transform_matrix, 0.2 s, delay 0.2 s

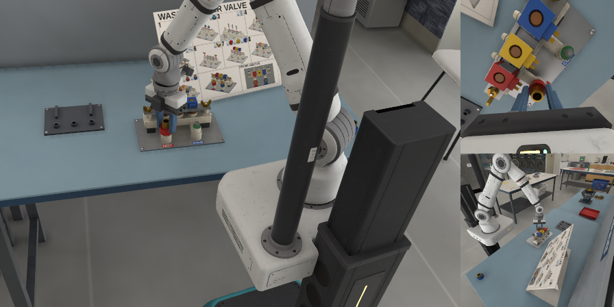R 430 257 60, 0 0 -100, -82 -57 0, 34. Base. Camera -607 564 893, 68 -34 -65, -38 -92 9
matrix: 0.566 -0.825 0.004 0.430 -0.825 -0.566 -0.001 0.257 0.003 -0.002 -1.000 0.060; gripper: 0.034
base: 0.000 0.000 0.000

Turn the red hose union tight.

matrix: 0.552 -0.834 0.004 0.429 -0.834 -0.552 -0.001 0.257 0.003 -0.002 -1.000 0.060; gripper: 0.049
